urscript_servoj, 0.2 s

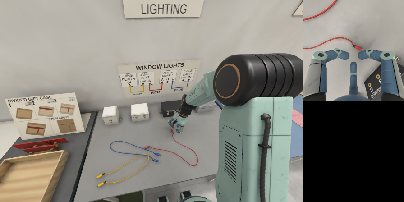R joints 9 23 115 15 35 -22, 416 -36 76, 0 13 -99, 100 1 0, 24, tips 0 -20 133, 18 10 133, -17 10 133. Torso joints 270. Base. Head -9 43. Camera 54 197 705, 72 -12 -68, -16 -99 0
servoj([0.1562, 0.4098, 2.0098, 0.2647, 0.6193, -0.3857])
rq_move(212)
set_thumb([0.000, -0.020, 0.133])
set_index([0.018, 0.010, 0.133])
set_middle([-0.017, 0.010, 0.133])
set_torso([0.270])
set_base([0.000, 0.000, 0.0000])
set_head([-0.1626, 0.7493])

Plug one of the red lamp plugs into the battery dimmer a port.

servoj([0.1430, 0.4836, 2.0180, 0.3103, 0.5444, -0.4583])
rq_move(213)
set_thumb([0.000, -0.019, 0.133])
set_head([-0.1642, 0.7484])
